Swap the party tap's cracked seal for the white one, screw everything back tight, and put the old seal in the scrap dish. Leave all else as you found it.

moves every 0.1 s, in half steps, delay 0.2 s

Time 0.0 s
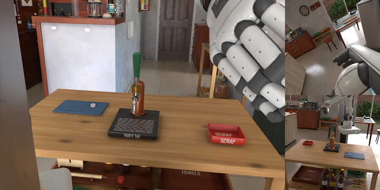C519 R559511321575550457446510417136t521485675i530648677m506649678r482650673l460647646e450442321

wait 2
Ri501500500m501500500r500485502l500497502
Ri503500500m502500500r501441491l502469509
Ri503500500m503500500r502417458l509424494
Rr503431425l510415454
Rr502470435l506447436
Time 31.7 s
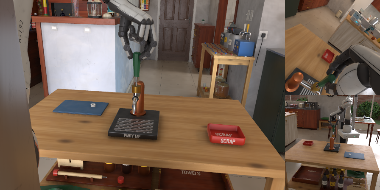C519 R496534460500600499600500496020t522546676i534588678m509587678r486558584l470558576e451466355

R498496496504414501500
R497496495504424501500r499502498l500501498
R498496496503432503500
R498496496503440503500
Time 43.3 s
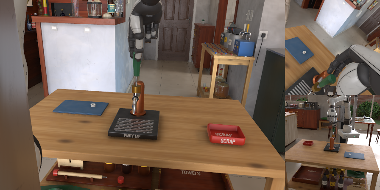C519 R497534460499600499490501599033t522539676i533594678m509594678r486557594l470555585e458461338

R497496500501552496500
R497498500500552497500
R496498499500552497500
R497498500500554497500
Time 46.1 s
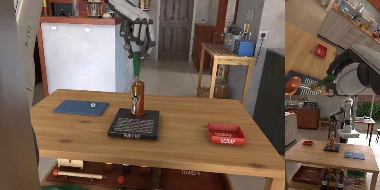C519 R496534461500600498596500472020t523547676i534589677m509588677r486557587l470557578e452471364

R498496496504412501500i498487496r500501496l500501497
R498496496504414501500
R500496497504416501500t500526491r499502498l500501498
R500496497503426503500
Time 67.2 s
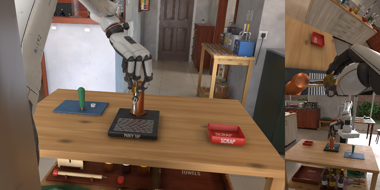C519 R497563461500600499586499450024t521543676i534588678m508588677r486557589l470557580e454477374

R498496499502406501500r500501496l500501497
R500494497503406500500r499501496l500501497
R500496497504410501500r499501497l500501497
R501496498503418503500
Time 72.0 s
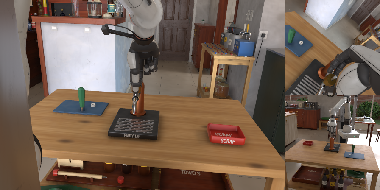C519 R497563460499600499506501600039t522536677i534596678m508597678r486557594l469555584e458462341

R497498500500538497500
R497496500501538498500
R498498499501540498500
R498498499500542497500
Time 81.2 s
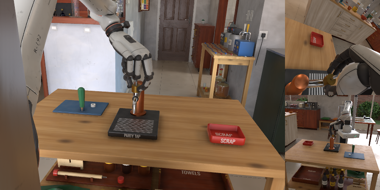C519 R497562461501600501575500434031t521540677i534593678m509592678r486557594l470556584e455481378

Rt501510498i499496499m499493498r500500499l500500499
Rt502519494i498493497m499489496r500500496l501500496
R497498497500480500500t502524492i498490496m499487495
R497498497500446500500t502520494i499492497m500490496r500500496l501501496
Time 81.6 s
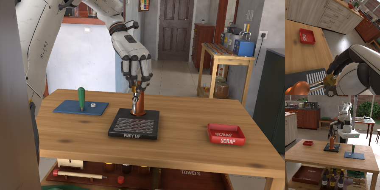C519 R497563461500600500565500424028t521541677i534590678m509591678r486557593l470556584e457485382

R497496497500422500500r500500496l501501496
R500496497500412500500t501522494i498490497m500488496r500501496
R500496497502406501500t501526492i498488497m499486495r500501496l500501497
R497496497502406501500t502528491r500501496l500501497
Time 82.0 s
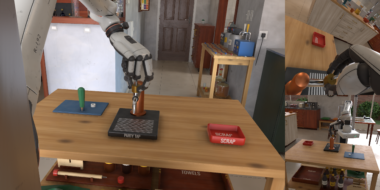C519 R497563461500600499587499451026t522543676i534590677m509590678r486557588l470557579e454477373

R498496496503406500500i498488496r499501496l500501497
R500496497503408500500r499501497l500501497
R500496497504410501500
R500496497503420503500r500502498l500501498
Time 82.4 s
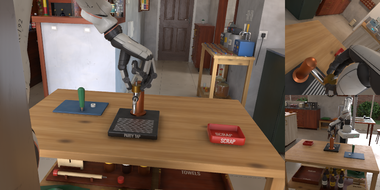C519 R497563461500600498598500520025t522543676i534589678m508590678r486558583l470558575e452466354

R500496497503434503500
R500496497503444500500
R500496497503452500500t501527491r499502499
R503496497503458503500
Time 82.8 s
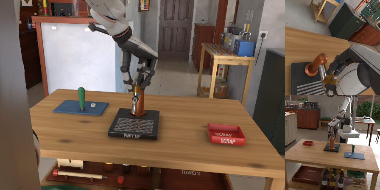C519 R496563461500600498569501572025t522543676i533589677m508590678r486559580l469559573e453462341

R503496497503460503500
R501496498502462501500
R501496498502462501500
R503496497500462503500
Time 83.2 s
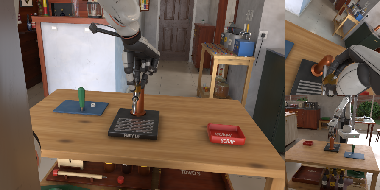C519 R496563461501600499541500591025t521543676i533589677m508590678r485561579l469560572e454461339

R503496497500460503500
R503496497502456501500
R504496498502452501500
R503496500500448503500
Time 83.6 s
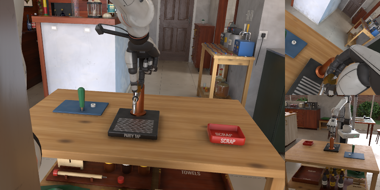C519 R496563460501600499512501599025t521543676i533589677m508590678r485561579l469560572e457462340

R503496500500442503500
R503496500499434502500t500528491
R503496500499424502500
R503498500499418502500
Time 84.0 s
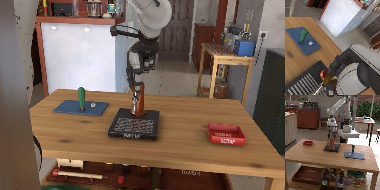C519 R497563460501600500473500596025t521543676i533589677m508590678r485561579l469560572e462464346

R503498500497412503500
R503498500497408503500
R503498500497410503500
R503498500496414502500t499523493i498489497m501488496
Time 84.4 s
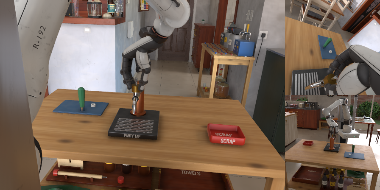C519 R497563460502600501422501563025t521543676i533589677m508590678r485561579l469560572e472472359

R502498501496442502500t500510497i499495499m500495498
R500498500496476502500t500499500i500501500m499500500
R500498500497494500500t500499500m499501500
Rt500498500i500501500m500501500
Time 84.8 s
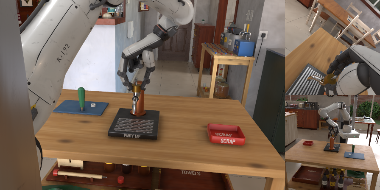C519 R497562461501600501400500509026t521543676i534590678m509591678r485561579l469560572e479485374

R500498497t500498500i500502500m500502500
Rt500496500i500504500m500505500r500500501l500500501
Rt500496500i500505500m501505500r500499502l500500504
Ri500503500r500497508l501497507
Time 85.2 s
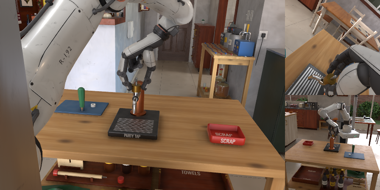C519 R497562461500600500400500506031t522540676i534593678m508592678r485561579l469560572e480486375

R498498499500516500500r500498505l501496508
R497498497500550500500r501496506l501498506
R498496496501578498500m500499499r501497505l501500502
R500494494503590500500l501500502
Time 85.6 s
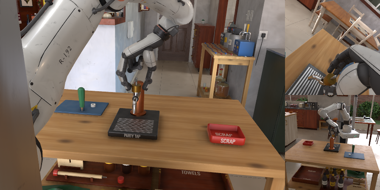C519 R497563461500600500401500511039t521537676i534597678m509597678r486558586l469557579e480486374

R498494496503592500500r500500503l501500502
R498496496504592498500
R498496496505586497500r499501502l500499502
R498494496503578497500
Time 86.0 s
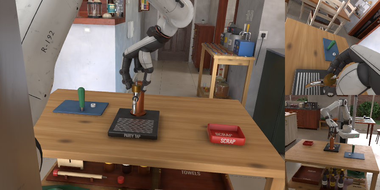C519 R497563461500600498426501567039t521536676i534597678m509596677r487555591l470556583e473472359

R497494497503568497500r500501502
R497496497503562497500r500501501
R497498497503554497500
R497498497503550497500
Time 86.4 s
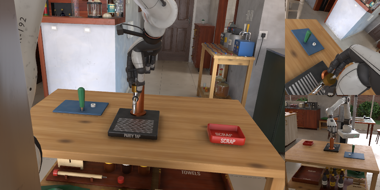C519 R497563460499600498476501597039t521536676i534597678m509596677r486556593l469555585e463464346

R496498499503546497500
R497496500501540496500
R497496500500538497500
R497498500501540498500
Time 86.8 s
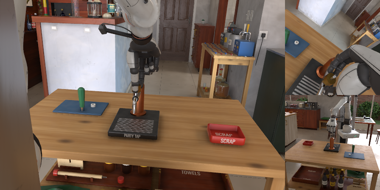C519 R497563460499600500515501599039t521536676i534597678m509596677r486557594l469555585e457462340

R498498499501540498500
R498498499500540497500
R497498500498540499500
R497498500498544499500
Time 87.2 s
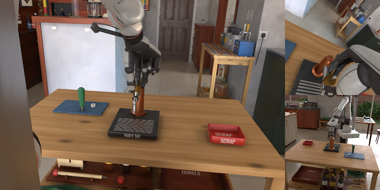C519 R497562460499600500543500590039t521536676i534597678m509596677r486557594l469555585e454461338

R498498499500552497500
R498498499500562497500
R499498502500576497500
R499500502498586499500
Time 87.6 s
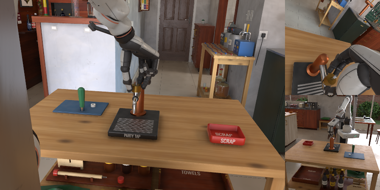C519 R497562460499600500571500570039t521536676i534597678m509596677r486557594l469555585e453461340

R499500502498590499500
R499500502497594497500
R500502500497592497500
R500502500497592500500t500501500i500498500m500499500
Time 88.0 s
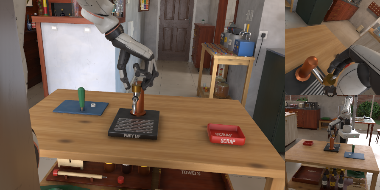C519 R497562460499600501599500514039t521536676i534597678m509596677r486557594l469555585e452465353

R500502500497590500500t500504500i500496500m500496500
R500502500497588500500i500496500
R498502499499568502500t500504500i500496500m500496500
R500502497499532502500t500503500i500496500m500496500
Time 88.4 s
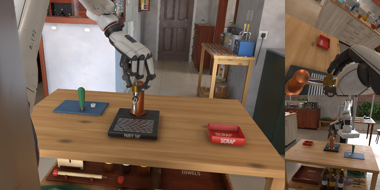C519 R497562461501600501585500448036t522538676i534595678m509595677r486557594l469555585e454477373

Rt500503500i500496500m500501500
Rt500499500i500499500
R498500499t500509498i499496499m500496499r500501498l501501498
R498500499500480500500t501519495i498492497m500490497r500500496l501501496
